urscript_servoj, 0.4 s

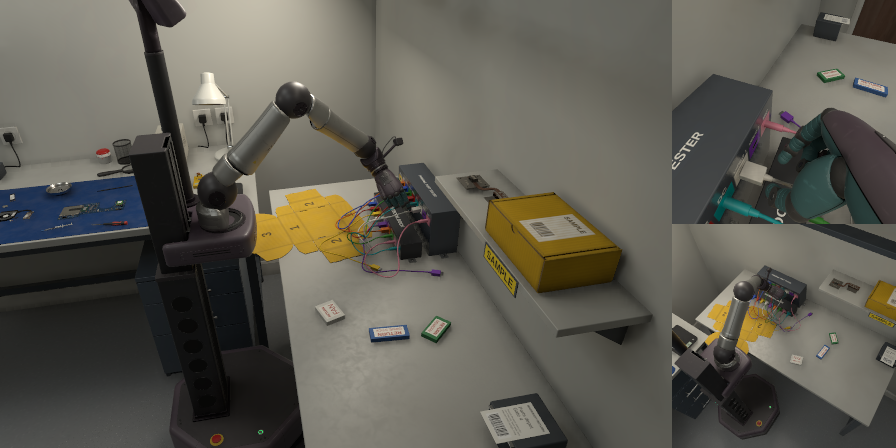R joints 0 45 24 89 104 -63 -17, 656 31 997, 50 0 -87, 0 -100 0, 13, tips 15 27 124, 15 67 126, 6 43 74, -10 40 66, -21 39 59. Torso joints 725. Base. Camera 205 -1341 1819, 13 84 -53, 98 -17 -4
servoj([-0.0069, 0.7775, 0.4124, 1.5538, 1.8219, -1.0945, -0.2963])
rq_move(222)
set_thumb([0.015, 0.027, 0.124])
set_index([0.015, 0.067, 0.126])
set_middle([0.006, 0.043, 0.074])
set_ring([-0.010, 0.040, 0.066])
set_little([-0.021, 0.039, 0.059])
set_torso([0.725])
set_base([0.000, 0.000, 0.0000])

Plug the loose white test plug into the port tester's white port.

servoj([-0.0182, 0.8326, 0.3954, 1.5324, 1.7912, -1.0770, -0.2609])
rq_move(223)
set_thumb([0.014, 0.027, 0.125])
